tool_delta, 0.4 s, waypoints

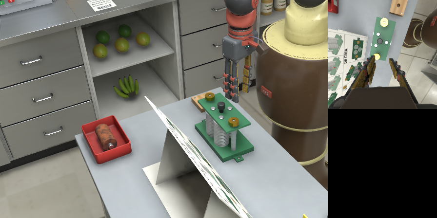R 152 742 1050, -1 100 -2, 77 2 64, 46. Base. Camera 968, -5 60 80, 100 9 0

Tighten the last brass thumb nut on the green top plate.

R513553490499500415540 B500500500
